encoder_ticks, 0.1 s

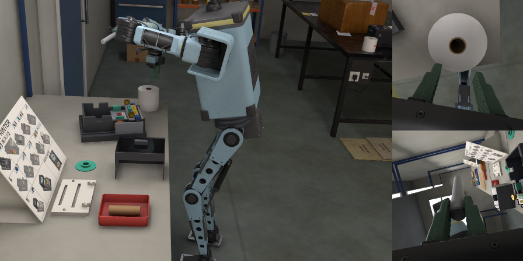R joints 71 36 -46 85 137 -57 22, 539 -76 350, 1 100 0, 0 0 -100, 20. L joints 114 4 -105 109 95 -73 93, 323 -47 162, 0 0 -100, -16 -99 0, 47. Torso joints 488. Base. Camera -272 2072 959, 15 -89 -44, -98 -20 7
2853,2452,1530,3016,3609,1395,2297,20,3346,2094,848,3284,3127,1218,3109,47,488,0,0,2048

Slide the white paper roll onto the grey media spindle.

2853,2452,1530,3016,3609,1395,2297,0,3346,2095,848,3285,3127,1218,3109,87,488,0,0,2048
